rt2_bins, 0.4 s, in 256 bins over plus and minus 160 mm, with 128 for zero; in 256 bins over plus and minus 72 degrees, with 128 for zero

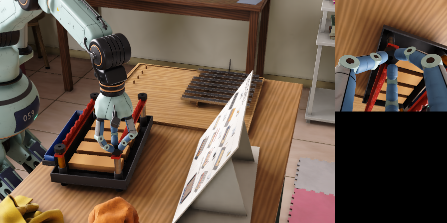R 540 -326 923, 0 0 -100, -100 3 0, 16, tips 0 -15 145, 16 5 146, -13 10 145. Base. Camera 1010 -1247 1585, -30 82 -48, 94 33 -1

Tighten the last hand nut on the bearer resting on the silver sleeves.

0 128 128 131 128 128 172 202 128 113 134 145 138 137 110 138 137 128 128 128
